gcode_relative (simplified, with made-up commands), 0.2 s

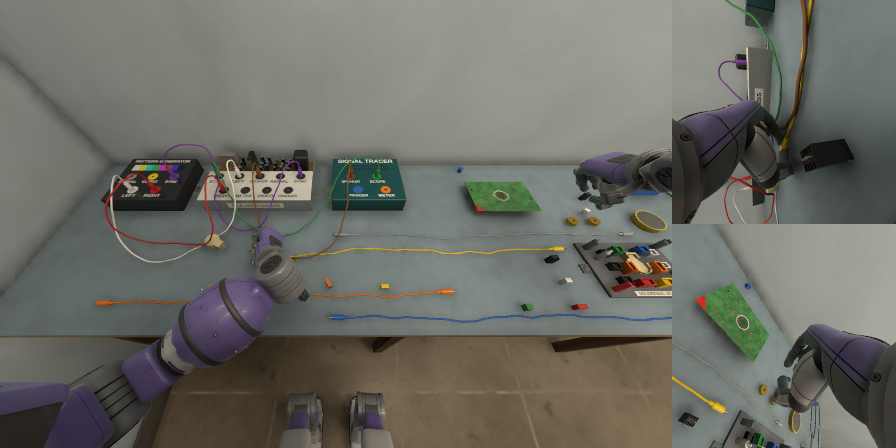R 484 -558 955, 0 -47 -88, 100 0 0, 8, tips 18 31 106, 18 63 108, 7 44 74, -10 40 66. L 427 210 803, 13 73 -67, -98 18 0, 1, tips 17 -34 106, 19 -57 108, 6 -44 67, -10 -40 58. Base. Head 0 55. Camera 150 0 1325, 57 0 -82, 0 -100 0

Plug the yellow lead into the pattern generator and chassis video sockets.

T1 G91 G1 X0.0 Y0.0 Z0.0 A0.0 B0.0 C0.0 S8.0
T2 G91 G1 X0.8 Y-4.8 Z17.2 A0.0 B0.0 C0.0 S0.1
T2 M100 (middle) 0.0 0.0 -1.6
T2 M100 (ring) 0.0 -1.0 -1.3
